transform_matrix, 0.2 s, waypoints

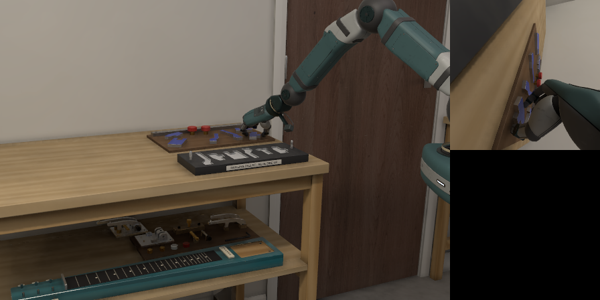R 540 -528 23, -4 -69 -72, 100 -7 2, 27, tips 15 18 124, 15 76 125, 6 44 71. Base. Camera 608 1278 454, 2 -97 -26, -100 -2 1
matrix: 0.063 0.997 -0.037 0.540 0.721 -0.071 -0.689 -0.528 -0.690 0.017 -0.724 0.023; gripper: 0.027; thumb: 0.015 0.018 0.124; index: 0.015 0.076 0.125; middle: 0.006 0.044 0.071
base: 0.000 0.000 0.000

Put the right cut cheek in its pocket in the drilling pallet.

matrix: 0.084 0.995 -0.053 0.540 0.749 -0.098 -0.656 -0.528 -0.658 0.015 -0.753 0.033; gripper: 0.054; thumb: 0.016 -0.007 0.123; index: 0.015 0.096 0.125; middle: 0.006 0.044 0.073
